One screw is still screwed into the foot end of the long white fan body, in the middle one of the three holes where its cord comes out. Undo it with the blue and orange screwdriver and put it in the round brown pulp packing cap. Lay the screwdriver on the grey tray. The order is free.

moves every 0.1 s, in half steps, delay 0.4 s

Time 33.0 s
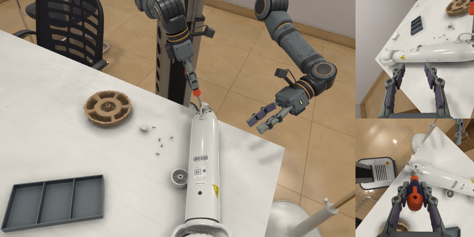C548 R523616402538592493526481405030e480587481 L570622365424548455484552584050e589579466

R500502506446366514500
R499502502448364514500
R499502502448364514500
R494504502447364512500
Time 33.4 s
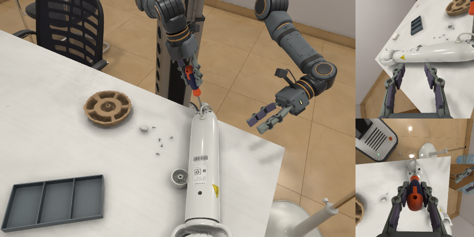C548 R523616402538592492583462459030e480587482 L570622365424548455484552584050e589579466

R495504506445364512500
R495504506445364512500
R497502503446364514500
R496502501446364514500
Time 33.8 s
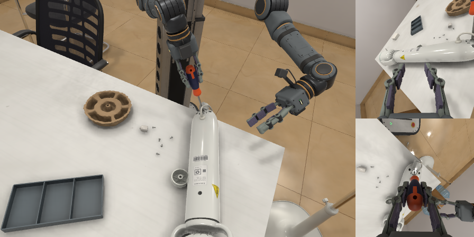C548 R523616402538592493587467538030e481587482 L570622365424548455484552584050e589579466

R496502501446364514500
R494504502445364512500
R494504502445364512500
R496504499445364512500
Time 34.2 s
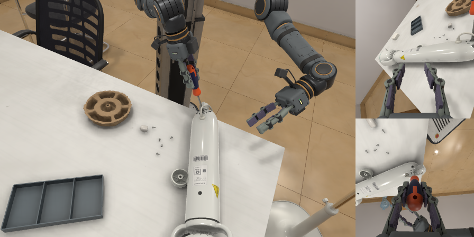C548 R522616403538592492535493593030e479587482 L570622365424548455484552584050e589579466

R498502501446366514500
R498502499446366514500
R500502500446366514500
R499500498446364514500
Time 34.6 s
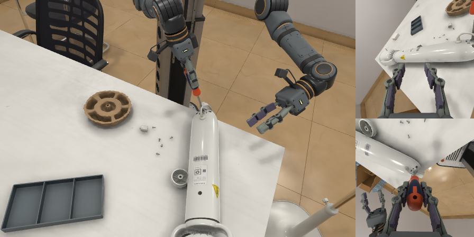C548 R522616403539592492462523589030e478587482 L570622365424548455484552584050e589579466

R498502499455386511500
R498502501471426509500
hold
R499502502
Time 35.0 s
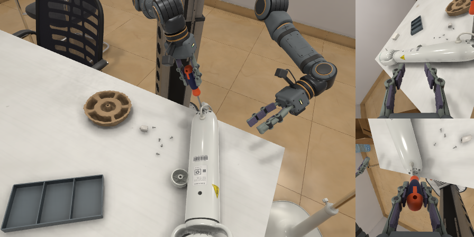C548 R522616402538592493413539529030e477587481 L570622365424548455484552584050e589579466

hold
R497502503501500502500
hold
hold
